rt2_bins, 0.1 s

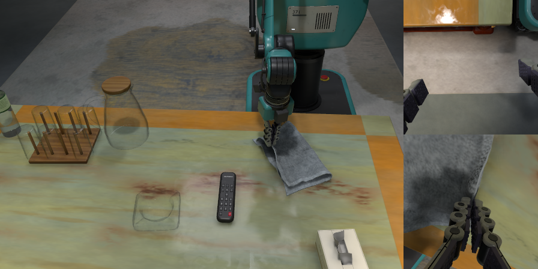R 620 -154 73, -13 -5 -99, 38 -93 -1, 2. L 521 358 273, 5 -26 -96, -99 -17 0, 116. Camera 1517 -211 845, -76 -12 -64, -11 99 -7

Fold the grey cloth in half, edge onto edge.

0 128 127 121 131 120 128 255 128 128 128 128 128 128 0
